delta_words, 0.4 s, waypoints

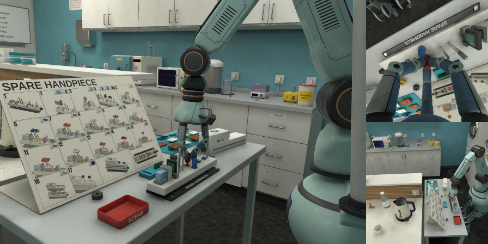R 25 259 766, -4 100 -4, -100 -4 -1, 8, tips 0 -12 145, 10 6 146, -11 6 145. Base. Camera 327, 1 22 98, 100 -4 0

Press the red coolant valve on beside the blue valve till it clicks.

R down 7 tipaway 0 open 2t500520488i476486482m524485482
